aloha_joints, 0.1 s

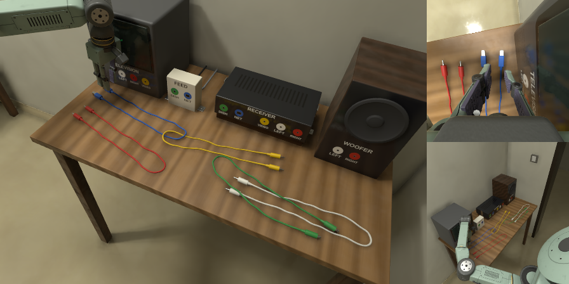R joints -29 102 90 82 84 97 52, 803 -96 843, 4 14 -99, 97 -26 0, 27. Torso joints 569. Base. Camera 163 -636 1447, 64 17 -75, 33 -94 6
[-0.499, 1.788, 1.565, 1.429, 1.474, 1.697, 0.904, 0.22, 0.569, 0.000, 0.000, 0.000]

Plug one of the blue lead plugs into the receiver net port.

[-0.523, 1.773, 1.574, 1.468, 1.507, 1.654, 0.895, 0.22, 0.569, 0.000, 0.000, 0.000]
